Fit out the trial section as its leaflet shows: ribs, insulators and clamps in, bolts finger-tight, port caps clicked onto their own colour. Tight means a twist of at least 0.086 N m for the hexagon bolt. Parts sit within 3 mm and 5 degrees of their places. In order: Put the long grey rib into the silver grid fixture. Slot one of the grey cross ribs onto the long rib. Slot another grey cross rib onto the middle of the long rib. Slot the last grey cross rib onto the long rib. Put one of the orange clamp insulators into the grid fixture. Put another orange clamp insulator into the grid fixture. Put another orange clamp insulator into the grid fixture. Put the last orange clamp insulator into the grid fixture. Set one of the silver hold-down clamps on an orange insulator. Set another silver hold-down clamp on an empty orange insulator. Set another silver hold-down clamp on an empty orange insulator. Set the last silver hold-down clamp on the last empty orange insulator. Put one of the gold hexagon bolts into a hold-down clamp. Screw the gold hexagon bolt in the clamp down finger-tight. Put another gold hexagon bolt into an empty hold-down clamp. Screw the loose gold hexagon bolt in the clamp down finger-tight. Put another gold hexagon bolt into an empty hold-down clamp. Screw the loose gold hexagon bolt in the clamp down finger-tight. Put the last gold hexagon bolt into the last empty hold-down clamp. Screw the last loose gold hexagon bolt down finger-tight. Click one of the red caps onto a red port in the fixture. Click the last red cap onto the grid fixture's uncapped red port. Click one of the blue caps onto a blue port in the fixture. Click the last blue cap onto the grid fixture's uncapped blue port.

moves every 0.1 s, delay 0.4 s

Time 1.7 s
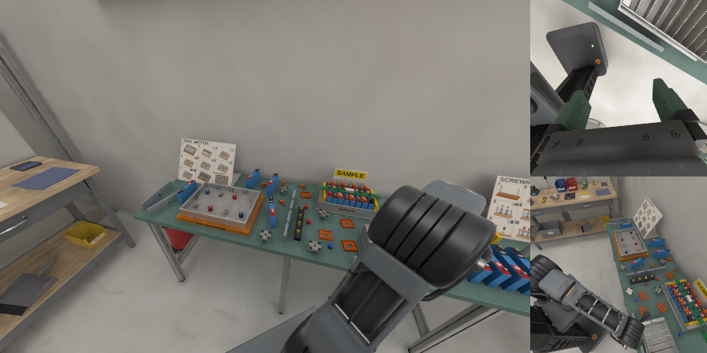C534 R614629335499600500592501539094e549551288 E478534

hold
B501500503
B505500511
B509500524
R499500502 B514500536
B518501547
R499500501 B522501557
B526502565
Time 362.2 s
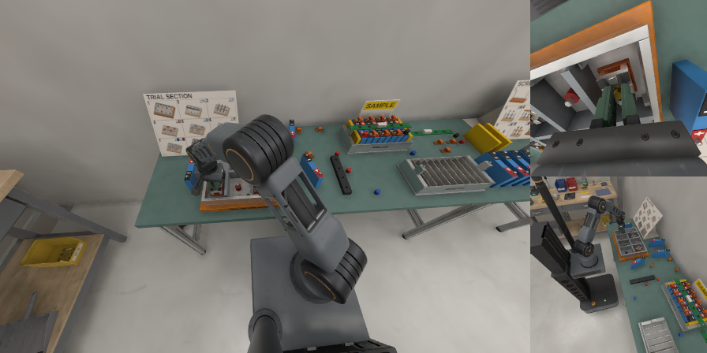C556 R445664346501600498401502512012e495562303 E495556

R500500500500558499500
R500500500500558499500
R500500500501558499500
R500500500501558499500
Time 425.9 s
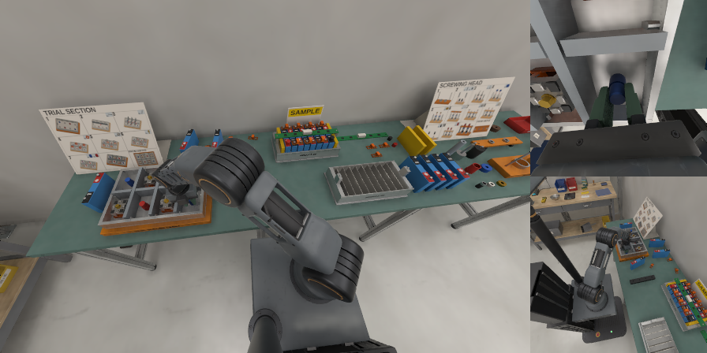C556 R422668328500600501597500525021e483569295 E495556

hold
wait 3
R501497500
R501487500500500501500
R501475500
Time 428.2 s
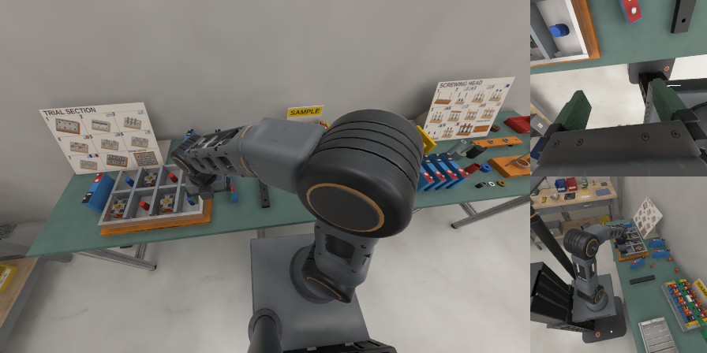C556 R459630313500600500598500519094e521540275 E495556

R500500500500500500500
hold
hold
hold
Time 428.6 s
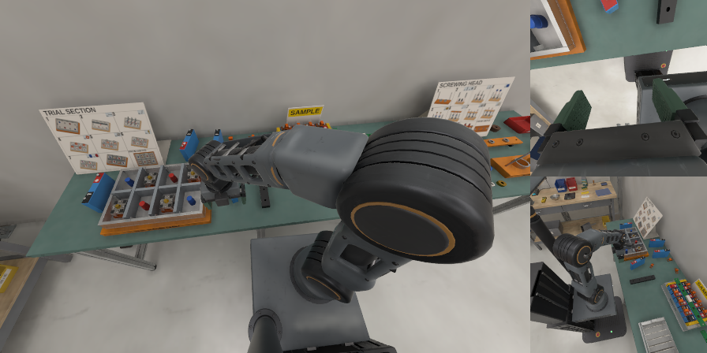C556 R468630310500600500598500518094e530539269 E495556

hold
hold
hold
hold
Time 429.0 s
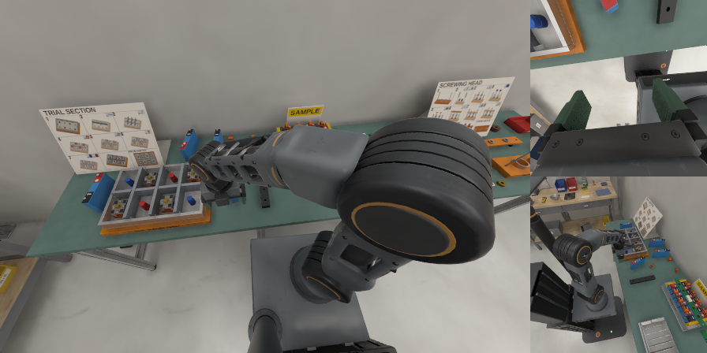C556 R468630310500600500598500518094e530539269 E495556

hold
hold
hold
hold
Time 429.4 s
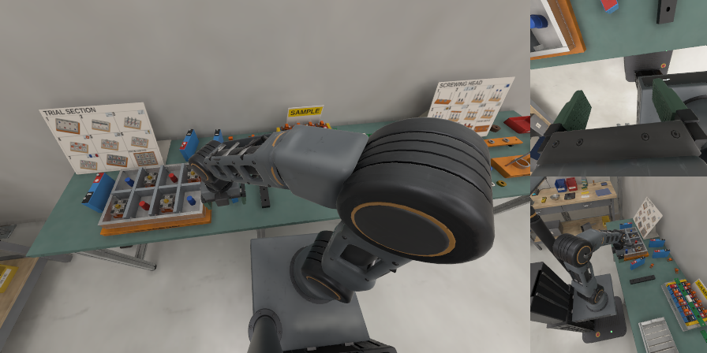C556 R468630310500600500598500518094e530539269 E495556

done
